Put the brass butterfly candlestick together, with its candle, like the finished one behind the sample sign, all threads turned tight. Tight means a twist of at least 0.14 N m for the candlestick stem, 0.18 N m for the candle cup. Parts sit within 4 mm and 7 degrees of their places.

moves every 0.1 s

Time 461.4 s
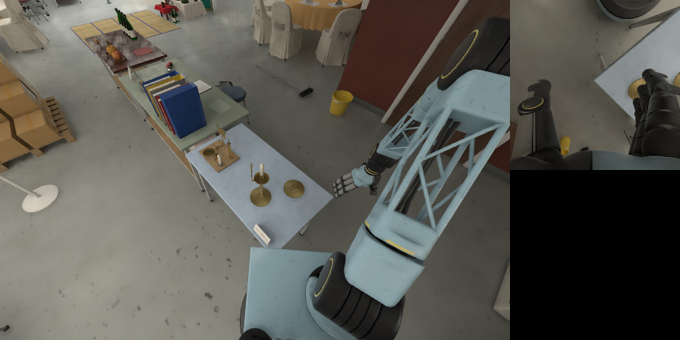C554 R628717377500600500400500506152t500408676i530590678m500590678r470590678e606541338

hold
R496495500
R491488501
R484478503
R477470504
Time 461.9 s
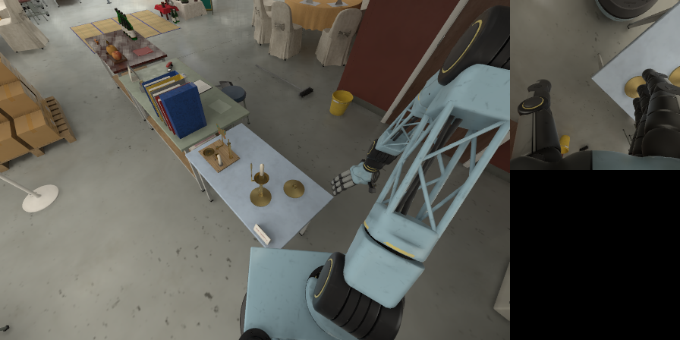C554 R623710378500600500400500506152t500408676i530590678m500590678r470590678e602537335

R472464504
R471462504
R471461504
R470461505
R470461505
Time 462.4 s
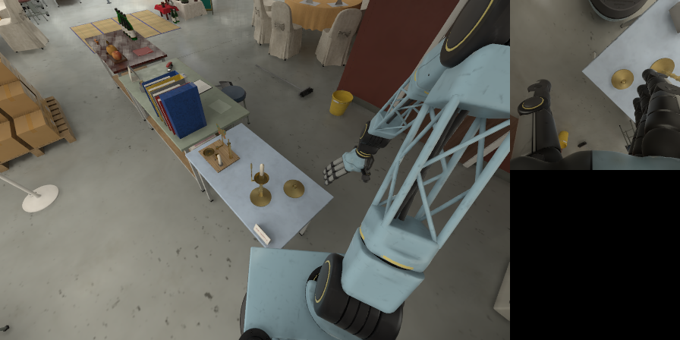C554 R608689380500600500400500506152t500408676i530590678m500590678r470590678e587522325

R471461504
R472463504
R474465504
R479472504
R485480503
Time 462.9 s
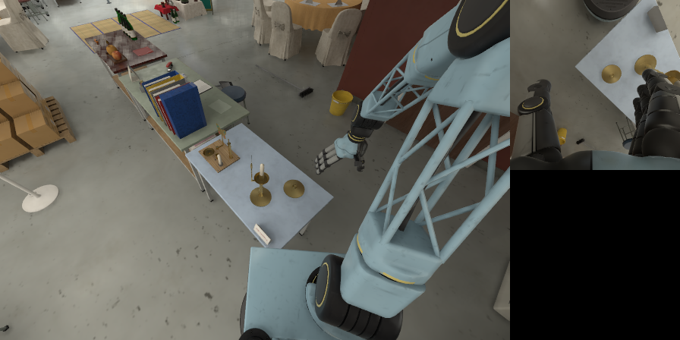C554 R594671382500600500400500506152t500408676i530590678m500590678r470590678e575513312

R492490502
R497497501
hold
R501500500
hold
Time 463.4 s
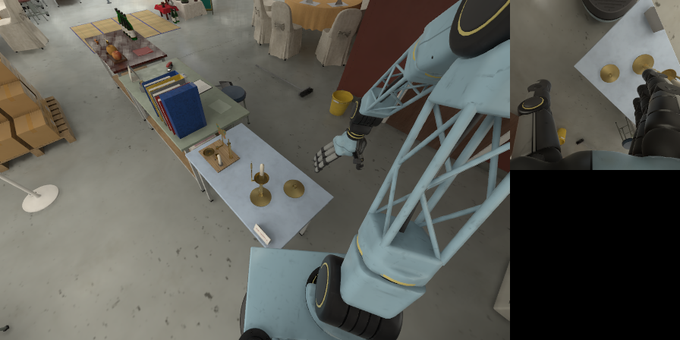C554 R593670382500600500400500506152t500408676i530590678m500590678r470590678e574512310

hold
hold
B500500503
B499500509
B498500515
B497500520
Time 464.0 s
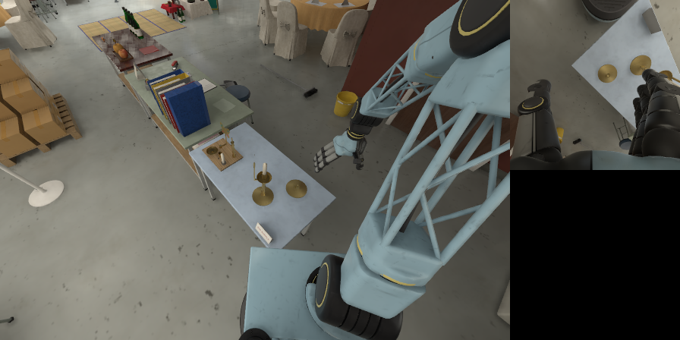C554 R593670382500600500400500506152t500408676i530590678m500590678r470590678e574512310

R499500500e496500501 B496500526
R499500500 B496500532
B495500537
B494500542
B494500547
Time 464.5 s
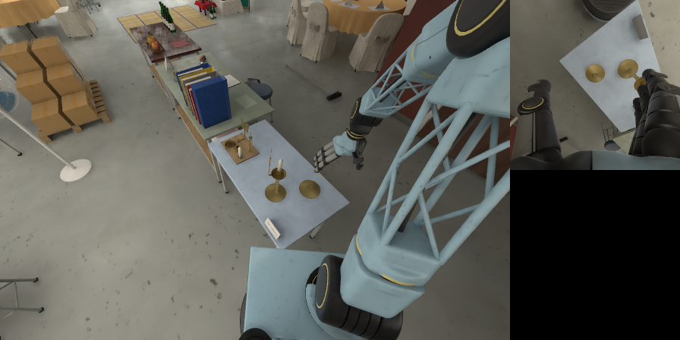C554 R593670382500600500400500506152t500408676i530590678m500590678r470590678e574512310

R499499500 B493500551
B492500556
B492500560
B492499564
B491499568
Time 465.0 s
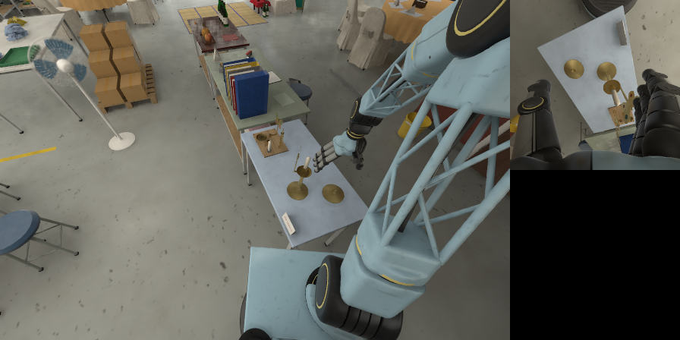C554 R593669382500600500400500506152t500408676i530590678m500590678r470590678e574512310

R499500500 B490499571
B490499573
B489499575
B489499577
B489499579
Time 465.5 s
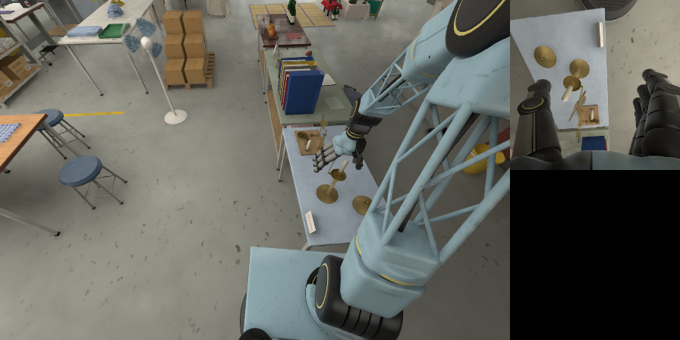C554 R592669382500600500400500506152t500408676i530590678m500590678r470590678e574512310

B489499581
B489499581
B489499582
B489499582
B489499581
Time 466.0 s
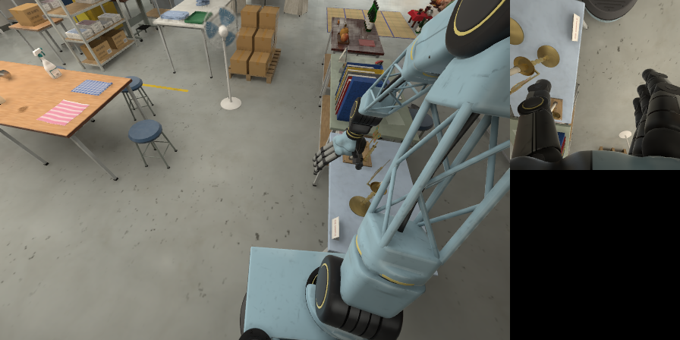C554 R592669382500600500400500506152t500408676i530590678m500590678r470590678e575512310

B489499580
B489499579
B490499578
B490499575
B490499573
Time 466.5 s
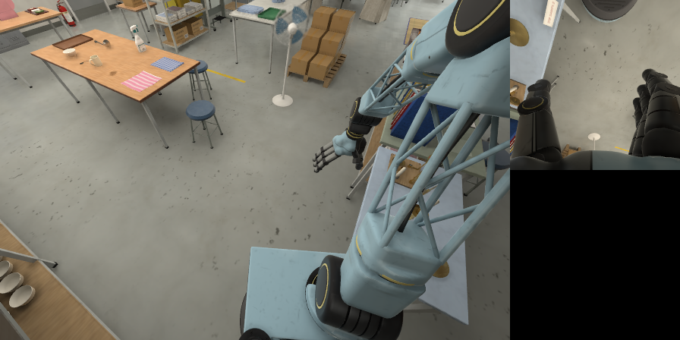C554 R593669382500600500400500506152t500408676i530590678m500590678r470590678e574512310

B490499570
B491499567
B492499563
B492499560
B492499556
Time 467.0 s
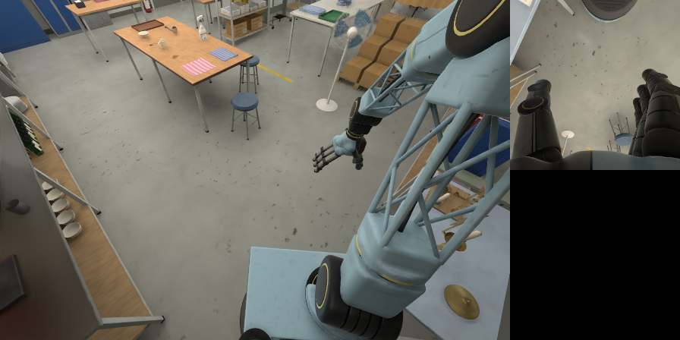C554 R592669382500600500400500506152t500408676i530590678m500590678r470590678e572512310

R501500499 B493499551
B494499546
B495499541
B495499536
B496499531
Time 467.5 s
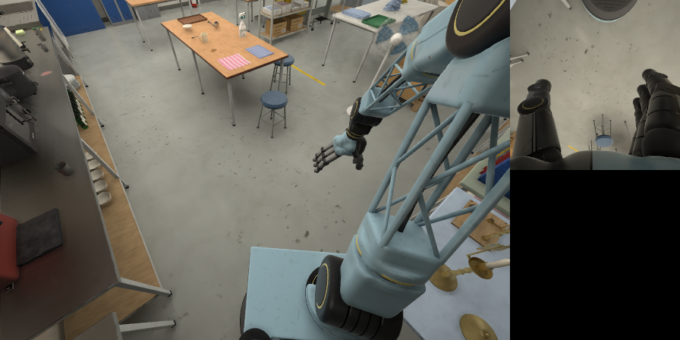C554 R593669382500600500400500506152t500408676i530590678m500590678r470590678e573512310

B497499525
R501500500 B498499520
B498499515
R501500500 B499499509
hold
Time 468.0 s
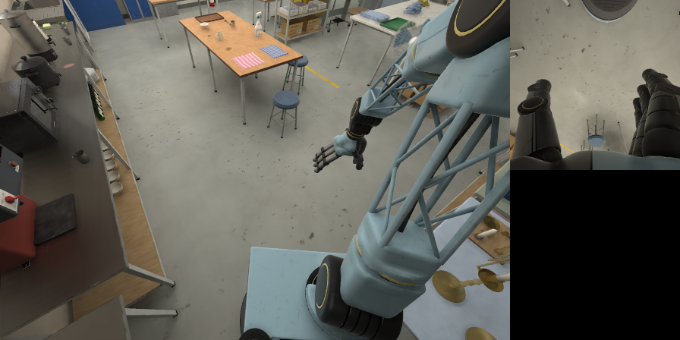C554 R593669382500600500400500506152t500408676i530590678m500590678r470590678e573512310

R501500500 B504499498
B511499493
B518499491
B524499490
B530499488
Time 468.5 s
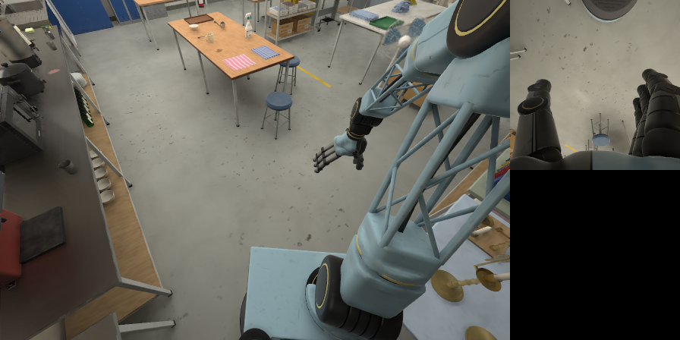C554 R593669382500600500400500506152t500408676i530590678m500590678r470590678e572512309

B536499485
B542499481
B547499478
B552499474
R501500500 B557499471
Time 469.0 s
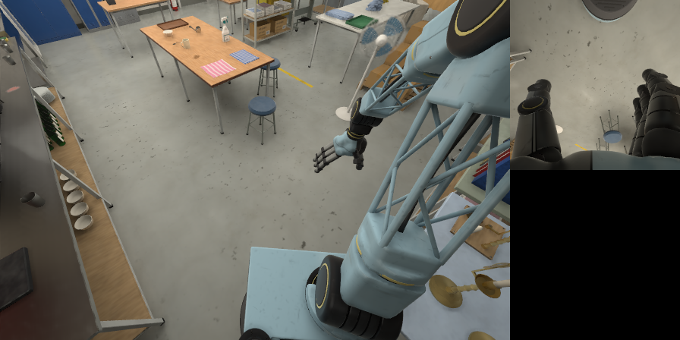C554 R593669382500600500400500506152t500408676i530590678m500590678r470590678e572512307

B561499468
B565499465
B568499462
B570498459
B572498457
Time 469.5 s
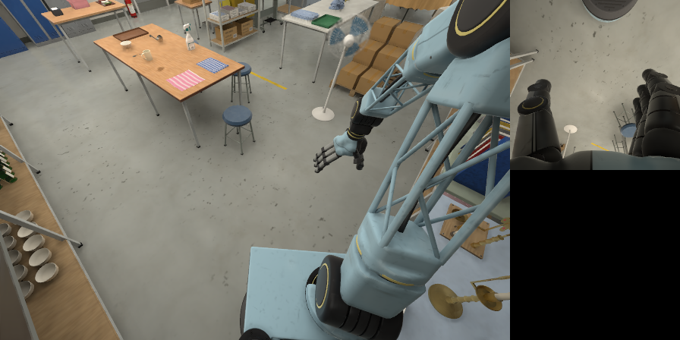C554 R593669382500600500400500506152t500408676i530590678m500590678r470590678e572512306

B573498457
B573498456
B573498455
B573498455
R501500500 B572497455
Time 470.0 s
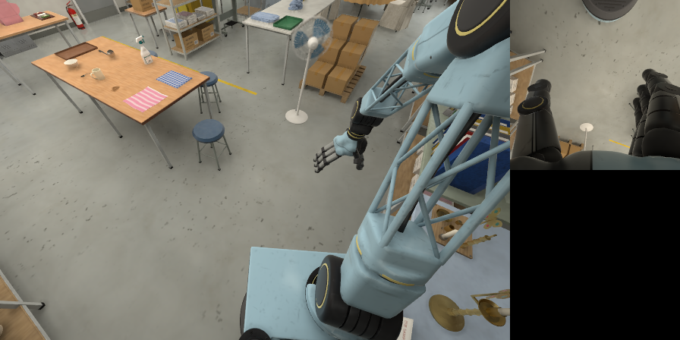C554 R593669382500600500400500506152t500408676i530590678m500590678r470590678e572512306

B570497456
B567498460
B564498462
B560498463
B556498466
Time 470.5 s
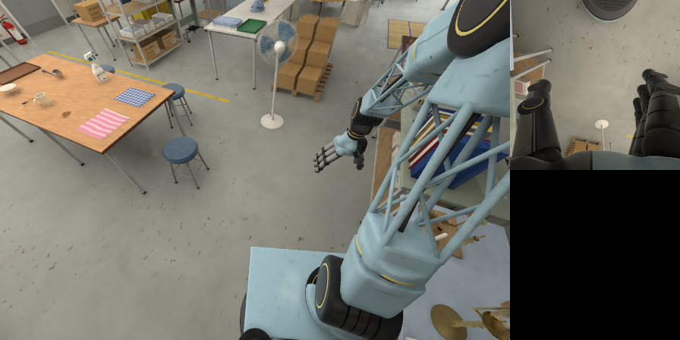C554 R593669382500600500400500506152t500408676i530590678m500590678r470590678e573512310

B552498469
B547499472
B541499476
R499500499 B535499478
B530499482
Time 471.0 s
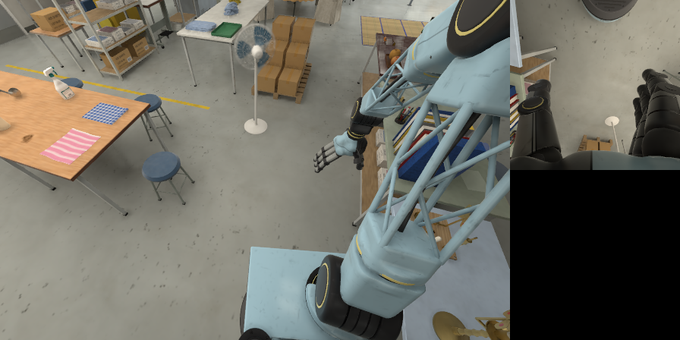C554 R593670382500600500400500506152t500408676i530590678m500590678r470590678e572512308

B523499487
R499499500 B516500491
B510500494
hold
B501500493
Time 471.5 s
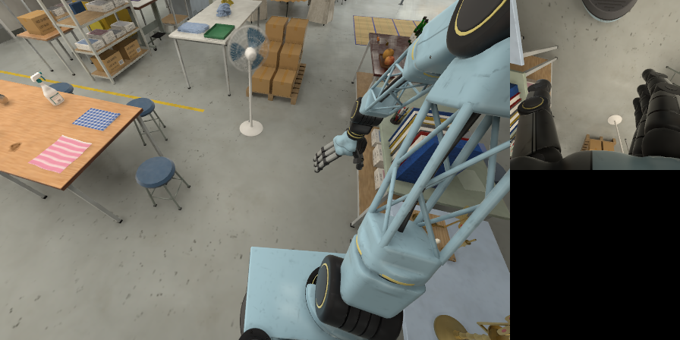C554 R593669382500600500400500506152t500408676i530590678m500590678r470590678e573512310

R500500499 B501500488
B502500481
B504500476
R501500500 B505499470
B506499464
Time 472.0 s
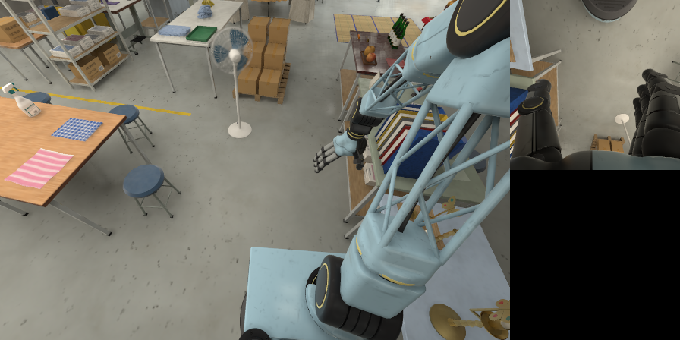C554 R593669382500600500400500506152t500408676i530590678m500590678r470590678e572512310

B507499458
R501500500 B508499453
B509499448
B510499443
B511499439
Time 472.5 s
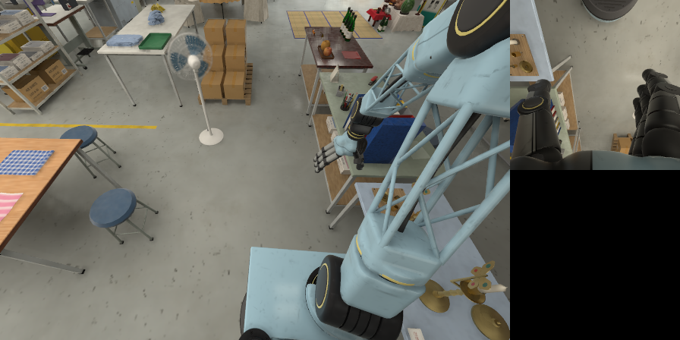C554 R593669382500600500400500506152t500408676i530590678m500590678r470590678e571512310

B512499435
B513499431
R501500500 B513499428
B513499425
B513499423
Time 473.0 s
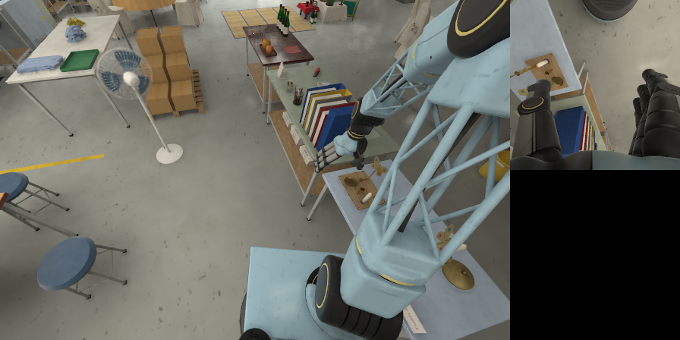C554 R594669382500600500400500506152t500408676i530590678m500590678r470590678e571512310

B513498421
R500500499 B514498420
B514498420
B514498421
B514498421
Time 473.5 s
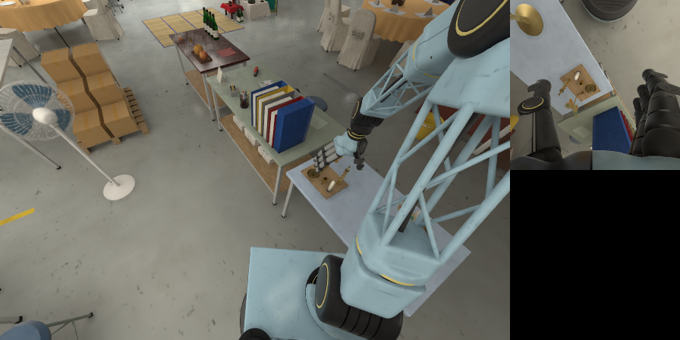C554 R594669382500600500400500506152t500408676i530590678m500590678r470590678e571512310

B514498423
B513498424
B512498426
B512498429
B512498432
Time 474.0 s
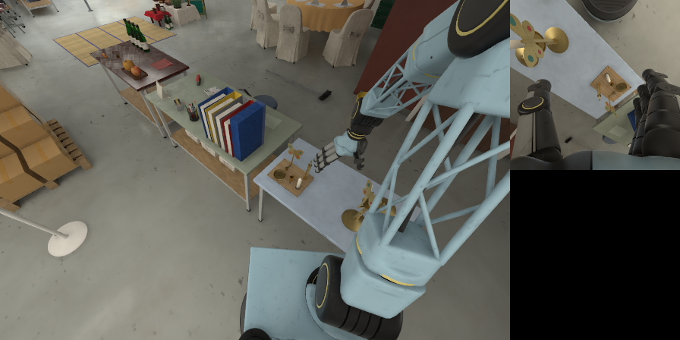C554 R594669382500600500400500506152t500408676i530590678m500590678r470590678e573512310

B511498436
B510498440
B509498444
B508498449
B507498454
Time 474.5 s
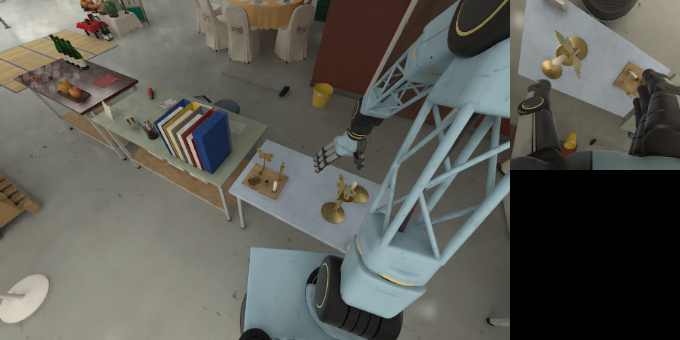C554 R593670382500600500400500506152t500408676i530590678m500590678r470590678e572512310

R499500500 B507498459
B506498465
B504499472
R499499500 B503499478
B502499482
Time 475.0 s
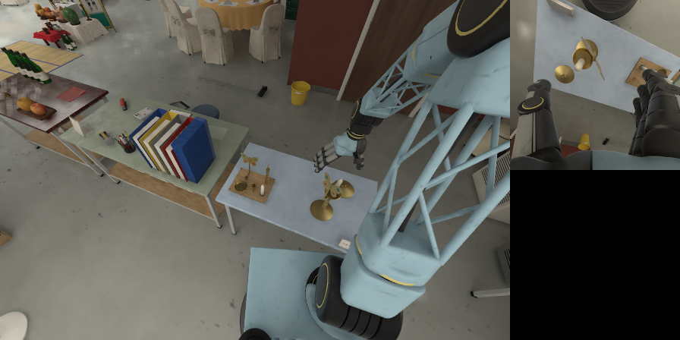C554 R593669382500600500400500506152t500408676i530590678m500590678r470590678e572512310

R499500500 B501499489
hold
hold
hold
hold
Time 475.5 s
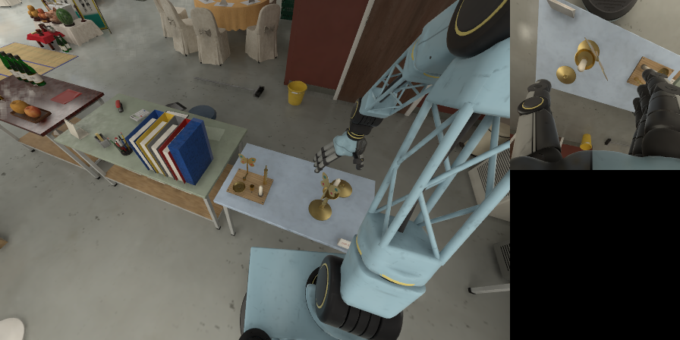C554 R593669382500600500400500506152t500408676i530590678m500590678r470590678e573512310

hold
hold
B500500500
Ri500504498r500504498
Ri500515493r500515493
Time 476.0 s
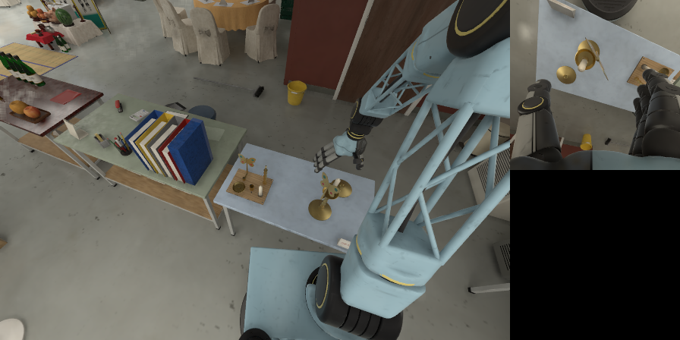C554 R593670382500600500400500506152t500408676i530592677m500590678r470592677e573512310

Ri500524487r500524487
Ri500528483r500528483
Ri500521485r500521485
hold
Rr500505495
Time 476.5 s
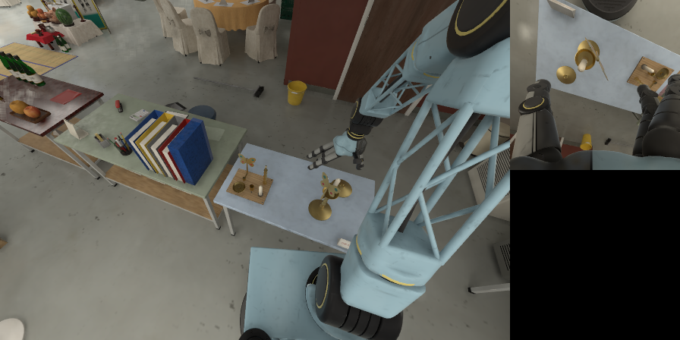C554 R593669382500600500400500506152t500407676i530623658m500590678r470623658e573512310

Ri500502498
Rt500501500m500499500
R493503504500499500500t500504500m500496500
R485508509500498500500t500508500m500492500
R478512514500497500500t500510500m500490500
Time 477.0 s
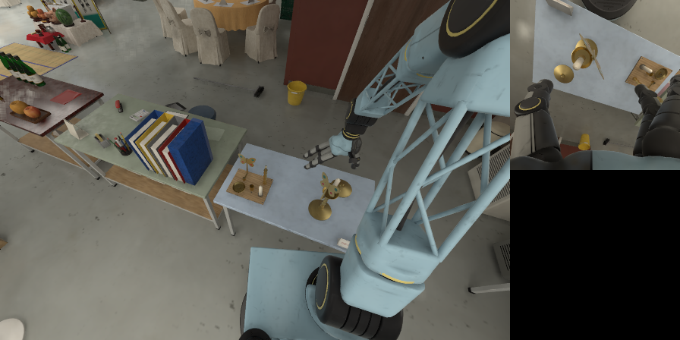C554 R589672385500600500400500504147t500413676i530624657m500584679r470624657e572513312

R475513516500497501500t500511500m500490500
R474513516500496501500t500509499m500490499
R474513516500496501500t500508499m500490499
R473513517500496501500t500506499m500490499
R473514517501496501500t500506500m500490500
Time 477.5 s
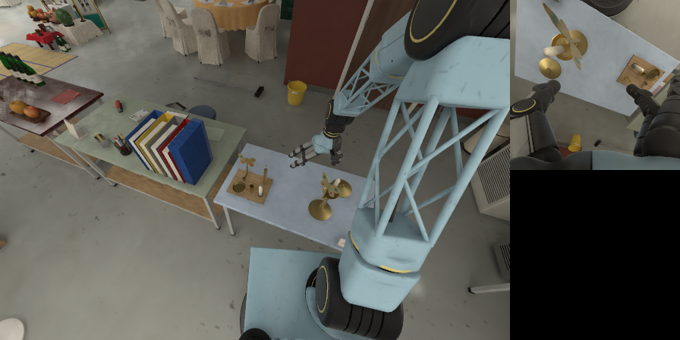C554 R574679393498600499400498497118t500426676i530624657m500568678r470624657e569517322

R474514517501497501500t500507500m500489500
R474514516500497501500t500508500m500488500
R473514516500496501500t500509500m500488500
R473514516501496501500t500509500m500488500
R474515516501496500500t500509500m500488500
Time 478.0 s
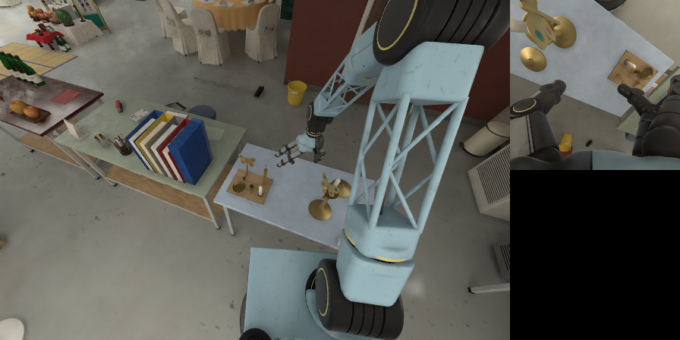C554 R560687402497600499401497490091t500436676i530624657m500550678r470624657e565524332

R475515516500496500500t500509500m500488500
R475517516500496501500t500509500m500488500
R476517516501497501500t500509500m500488500
R476517515501497501500t500509500m500488500e487515518
R475517515500496501500t500510500m500490500
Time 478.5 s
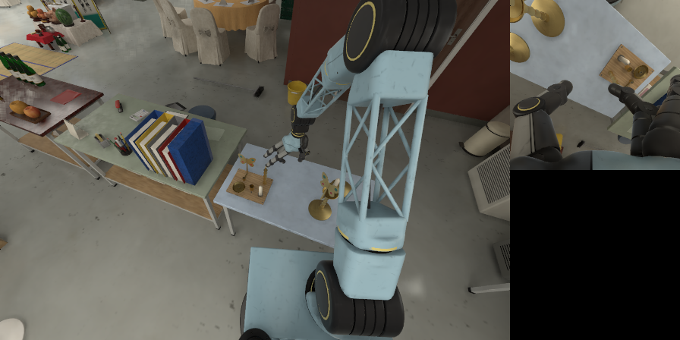C554 R546696410496600499401496484061t500448676i530624657m500533678r470624657e559532343

R475518515500496501500t500511500m500496500
R477518515501496501500t500512500m500497500
R476519515501496501500t500512500
R476519515501497501500t500512500
R476520514500497501500t500502499m500496499r500500501
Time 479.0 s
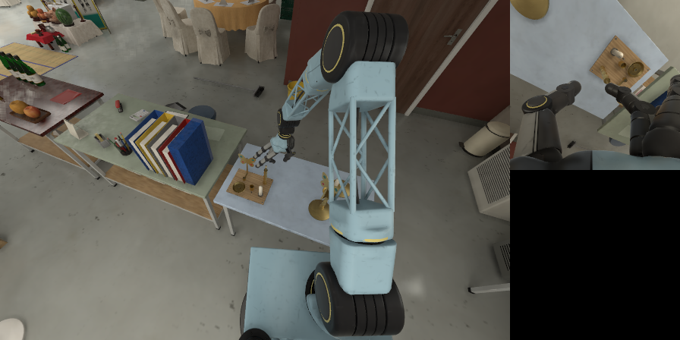C554 R533706418495600498403495477041t500464676i530624657m500529678r470624657e554542353

R477520514500496501500t500509498i500496504m500484496r500498502
R477520514501496500500t500502500i500501500m500500501r500500501
R477519515501496500500t500504500m500504501
R478518514500497501500t500502501
R482518512500497501500
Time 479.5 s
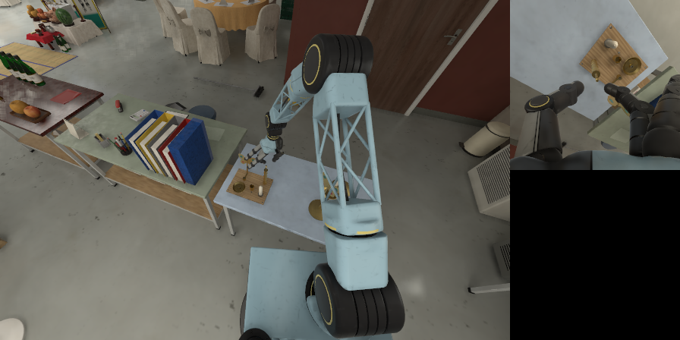C554 R521717426494600497405494471036t500468676i530624658m500527678r470625657e547553361

R488518507
R493516503
R498510501
hold
R501500500
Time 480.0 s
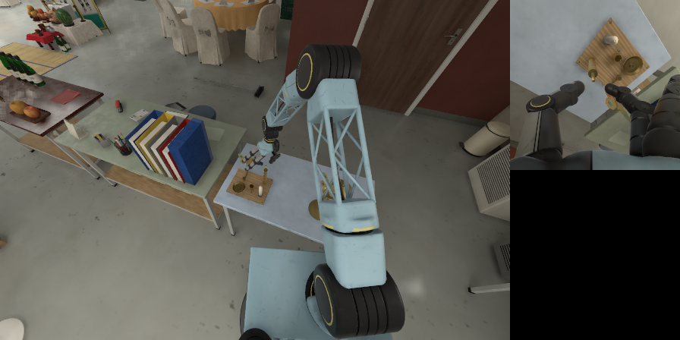C554 R518723427494600497405494469036t500469676i530624658m500528678r470625657e545559365

hold
hold
R500500500
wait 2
R501508499
R501517499
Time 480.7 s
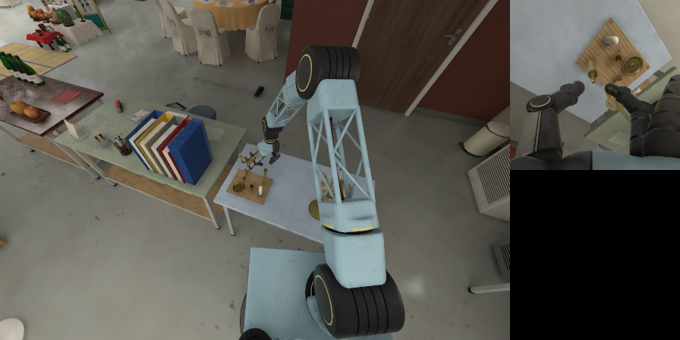C554 R519725427494600497405494469036t500469676i530624658m500528678r470625657e545560366

R501525500e495517509
R500529500
R500531499
R501531499
R501531500
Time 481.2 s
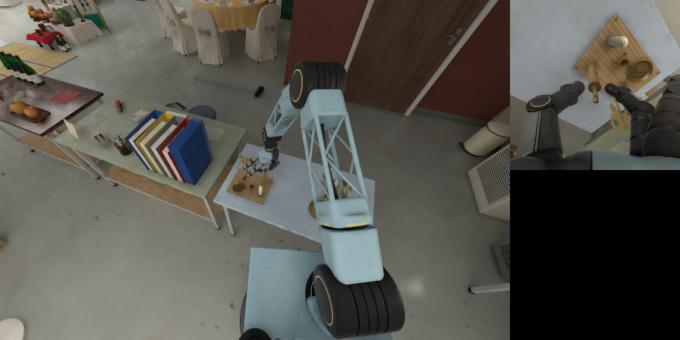C554 R519741427494600497405493470036t500469676i530624658m500528678r470625657e543571371

R500530500t500502500i500501499m500499500
R500524500t500505500m500496500
R500517500t500505500
R500508500t500504500m500496500
Rt500507498i500500499m500491497r500498502
